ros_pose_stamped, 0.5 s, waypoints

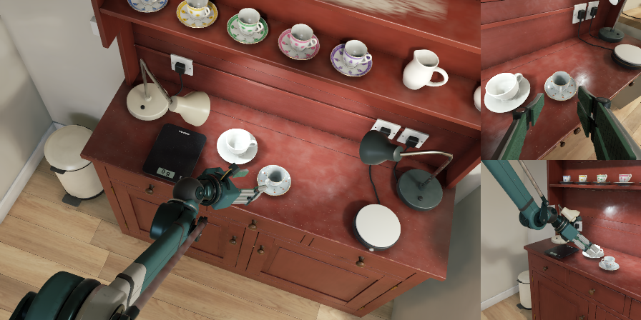R 589 -728 137, 12 -74 -66, -99 -16 0, 70. Camera 69 -314 1475, 40 -28 -88, -45 -89 8
pose: {position: {x: 0.5885, y: -0.7275, z: 0.1367}, orientation: {x: 0.693, y: -0.591, z: 0.315, w: 0.268}}
gripper: {position: 0.0703}

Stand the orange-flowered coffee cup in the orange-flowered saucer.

pose: {position: {x: 0.5859, y: -0.7096, z: 0.1585}, orientation: {x: 0.692, y: -0.590, z: 0.317, w: 0.269}}
gripper: {position: 0.0700}
